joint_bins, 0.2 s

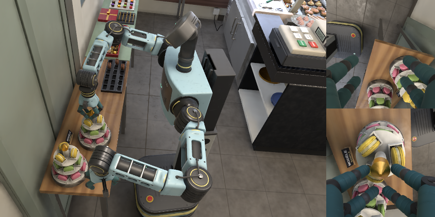R joints 106 13 -103 87 -74 81 90, 460 11 210, 0 0 -100, -95 32 0, 29, tips 17 -23 131, 19 22 131, -19 10 128, -19 -10 128. L joints 105 86 -94 109 -76 93 30, 411 374 241, 2 -21 -98, 99 11 0, 63, tips 19 40 131, 19 -40 131, -19 -40 131, -19 40 131. Torso joints 690. Base. Camera 378 896 1203, -19 -66 -73, -98 16 11

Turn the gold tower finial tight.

135 133 133 131 134 136 126 101 129 128 129 128 129 129 128 132 130 128 123 130 128 128 128 128 128 128 128 145 128 128 128 128 128 128 128 128 128 128 128 128 128 128 128 128
